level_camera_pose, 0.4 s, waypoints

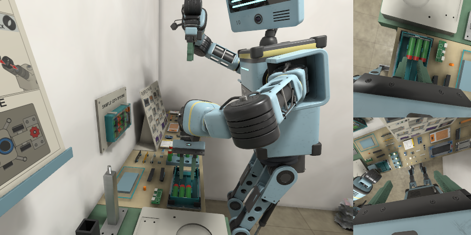R 63 12 921, 0 100 0, 14 0 99, 110. L 49 398 581, -4 90 -43, -100 0 9, 27. Base. Camera 458, 1 31 95, 100 -3 0
R516503480500600500514500599110 L512600395496590457400500509027 B500500500

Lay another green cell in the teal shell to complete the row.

L507597410500600498400501509027
